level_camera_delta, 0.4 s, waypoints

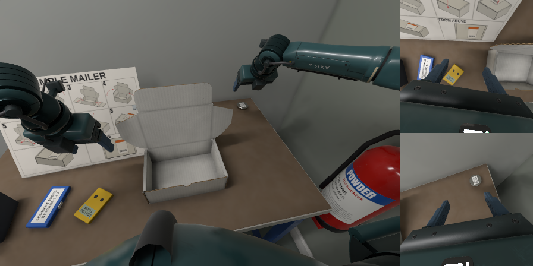R 178 322 571, -6 81 59, 99 -1 10, 82. L -274 325 276, -2 95 30, 100 0 6, 81. Base. Head -11 45. Camera 1295, 0 70 71, 100 0 0

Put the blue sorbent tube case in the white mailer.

R500588500 L500588500 B500500500
